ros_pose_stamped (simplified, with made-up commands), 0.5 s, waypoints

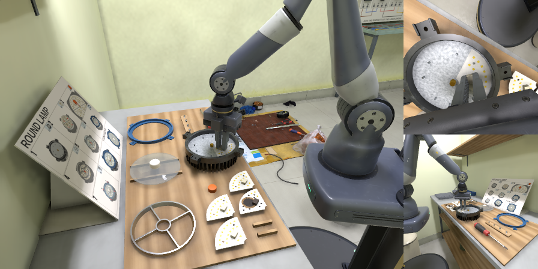R 443 -13 64, 0 0 -100, -92 38 0, 11. Camera 384 696 545, 15 -84 -52, -99 -16 -2
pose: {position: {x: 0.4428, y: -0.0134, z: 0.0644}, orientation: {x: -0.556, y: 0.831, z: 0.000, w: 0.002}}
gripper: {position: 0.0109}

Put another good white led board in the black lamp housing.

pose: {position: {x: 0.4428, y: -0.0134, z: 0.0704}, orientation: {x: -0.556, y: 0.831, z: 0.001, w: 0.002}}
gripper: {position: 0.0229}
